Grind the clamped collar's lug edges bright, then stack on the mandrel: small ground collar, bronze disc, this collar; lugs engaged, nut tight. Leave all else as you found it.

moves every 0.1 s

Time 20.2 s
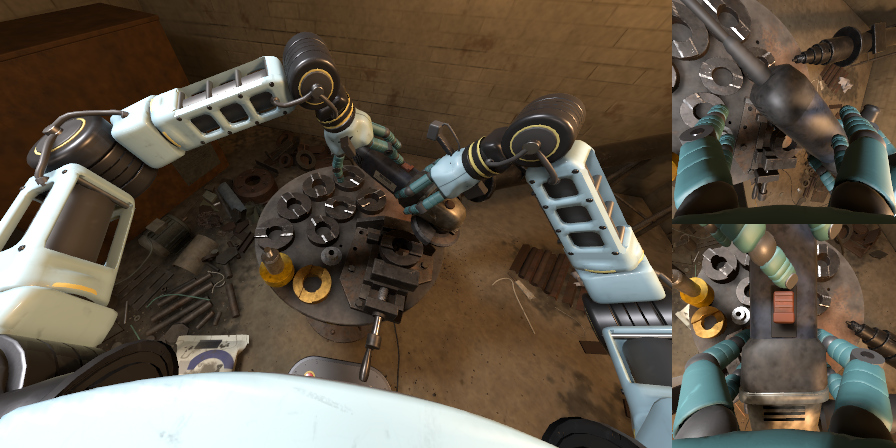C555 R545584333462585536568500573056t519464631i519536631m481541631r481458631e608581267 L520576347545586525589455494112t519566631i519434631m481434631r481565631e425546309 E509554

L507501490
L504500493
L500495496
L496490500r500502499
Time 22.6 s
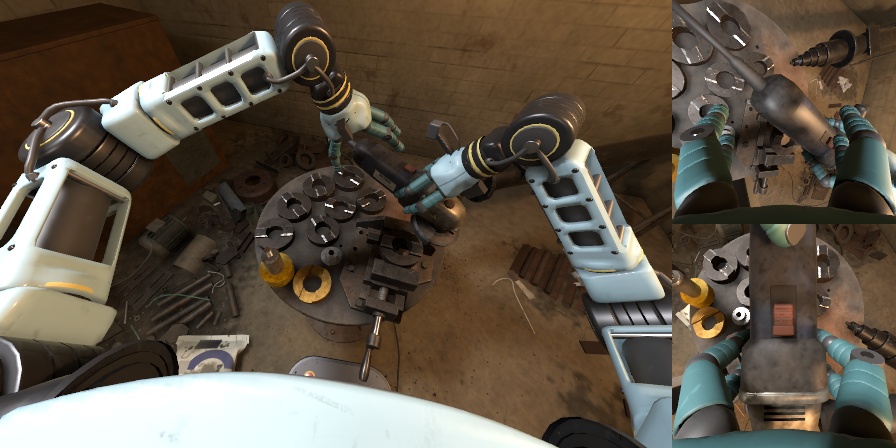C555 R545584333462585536568500573056t519464631i519536631m481541631r481458631e608581268 L518570349545586525589456493112t519566631i519434631m481434631r481567631e425544309 E509554

hold
hold
hold
hold
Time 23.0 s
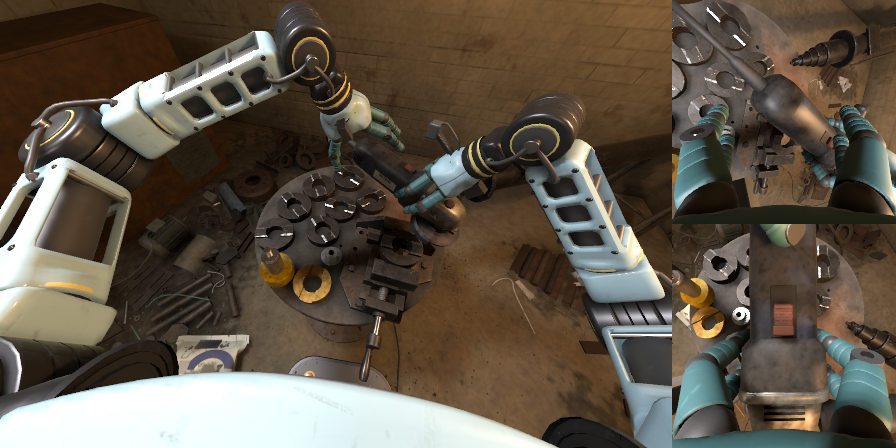C555 R545584333462585536568500573056t519464631i519536631m481541631r481458631e608581268 L518570349545586525589456493112t519566631i519434631m481434631r481567631e425544309 E509554

hold
hold
hold
hold
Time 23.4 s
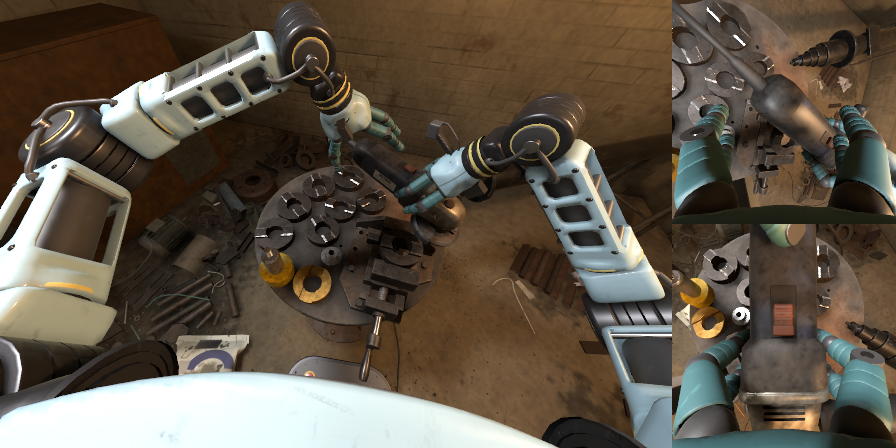C555 R545584333462585536568500573056t519464631i519536631m481541631r481458631e608581268 L518570349545586525589456493112t519566631i519434631m481434631r481567631e425544309 E509554

hold
hold
L501495499494491503500t500490500i500510500m500510500r500490500
L504491501487481507500t500488500i500512500m500512500r500488500
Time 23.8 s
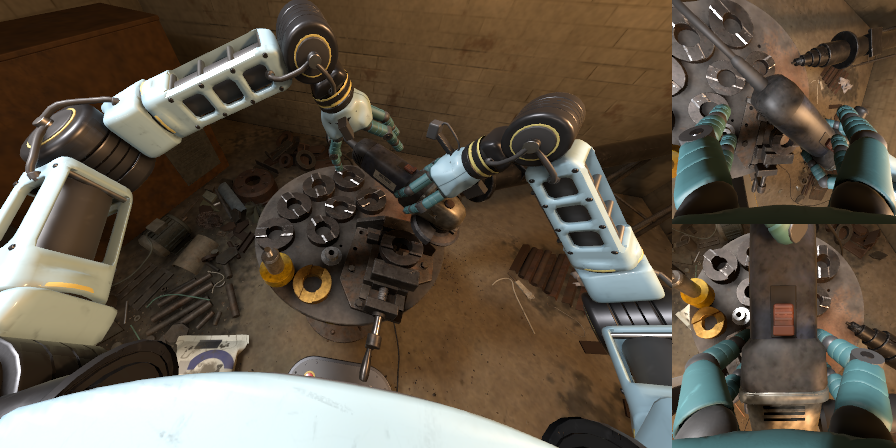C554 R545584334462585536568500573056t519464631i519536631m481541631r481458631e608581268 L519569349542588524590457500105t519560632i519439632m481439632r481562632e426543309 E509554

L506488503483474510500t500489500i500511500m500511500r500489500
L508487504481473511500t500498501i500504501m500504501r500496501
L507487504482473511500t500488501i500520502m500520502r500481502
L506487504482472511500t500497500i500505501m500505501r500495501
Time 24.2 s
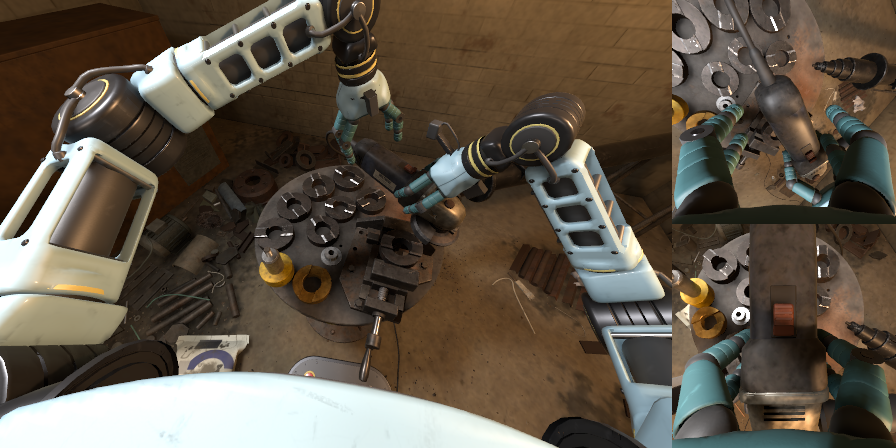C555 R545584333462585536568500573056t519464631i519536631m481541631r481458631e608581267 L521565351524596513589473537079t519549632i519453633m481453633r481547633e440536311 E509554

L506488504482472511500t500488500i500519500m500519500r500482500
L506491503482473511500t500503499i500494498m500494498r500506498
L506498502485477510500t500505499i500492498m500492498
L504505501488481508500i500489498m500489498
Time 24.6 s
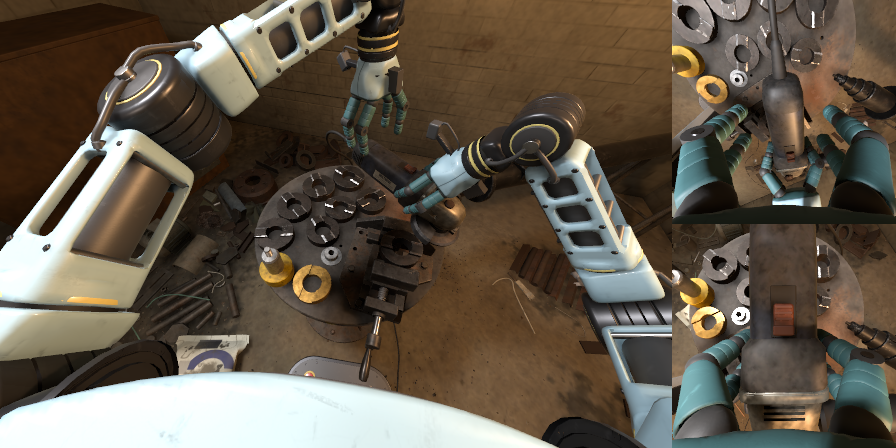C555 R545584333462585536568500573056t519464631i519536631m481541631r481458631e608581267 L523563353509600497575495566082t519550632i519452632m481452632r481549632e457531309 E509554

L503515499492487505500
L501523497
L500530496499497501500
L500531496
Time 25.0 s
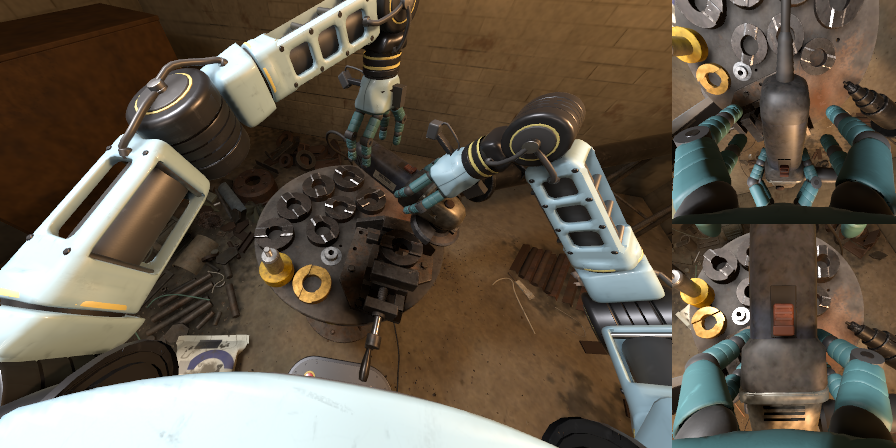C555 R545584333462585536568500573056t519464631i519536631m481541631r481458631e608581268 L524572353506600492568501573087t519552631i519449631m481449631r481551631e463534309 E509554

L500528496
L500522495
L499513496
hold
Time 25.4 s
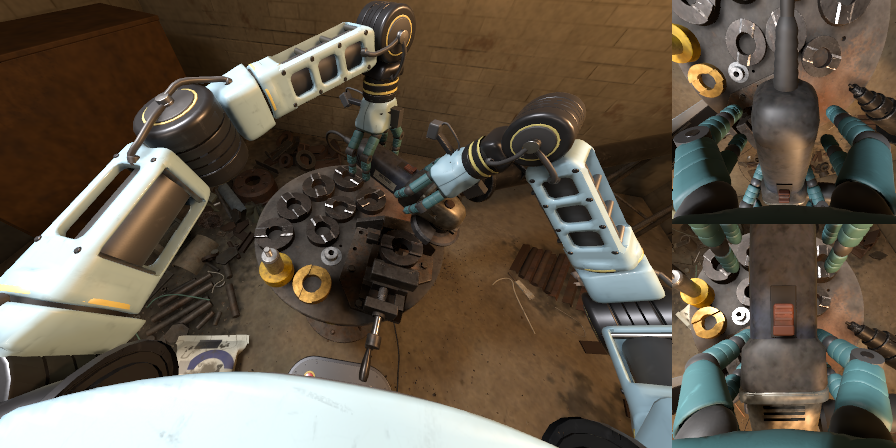C555 R545584333461585536568500573056t519464631i519536631m481541631r481458631e608581267 L525579352506600493568501573087t519552631i519448631m481448631r481551631e460538310 E509554

hold
hold
hold
hold
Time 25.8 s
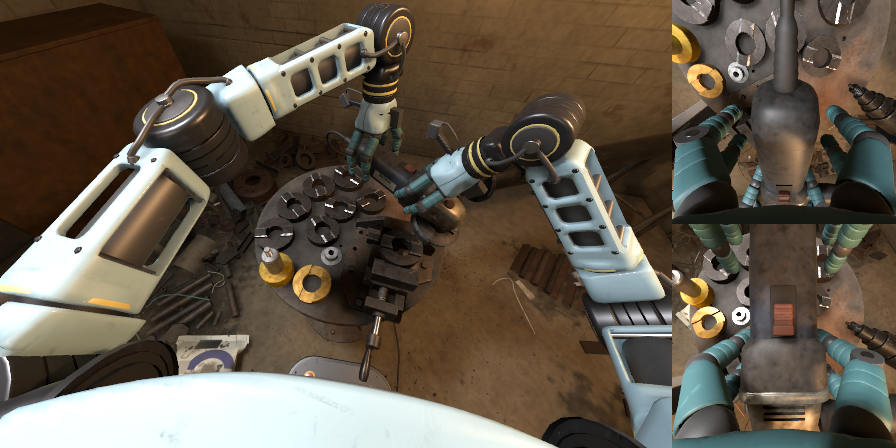C555 R545584333462585536568500573056t519464631i519536631m481541631r481458631e608581267 L525579352506600493568501573087t519552631i519448631m481448631r481551631e460539310 E509554

hold
hold
Lt500498500i500503500m500503500r500499500
Lt500495500i500505500m500505500r500496500
